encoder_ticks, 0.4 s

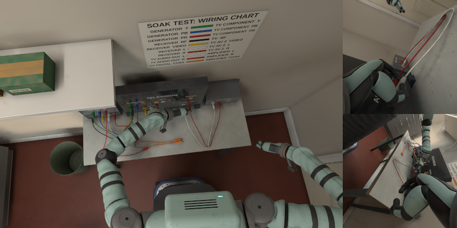R joints 81 127 -107 130 152 -26 -105, 344 -401 124, 39 -12 -91, 28 96 0, 8, tips 15 25 90, 15 55 92, 5 37 62. L joints 66 35 -63 83 98 -28 -47, 567 -49 64, 38 -35 -85, 1 93 -38, 2, tips 15 -28 91, 15 -48 92, 5 -37 53. Torso joints 200. Base. Camera 226 63 1218, 28 -3 -96, -11 -99 0
2969,3488,829,3524,3779,1750,854,8,15,25,90,15,55,92,5,37,62,2796,2442,1326,2990,3168,1730,1513,2,15,-28,91,15,-48,92,5,-37,53,200,0,0,2048

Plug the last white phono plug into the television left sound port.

2969,3488,829,3523,3779,1750,854,8,15,25,90,15,55,92,5,37,62,2796,2445,1325,2996,3164,1730,1519,0,15,-32,89,16,-44,90,5,-37,54,200,0,0,2048
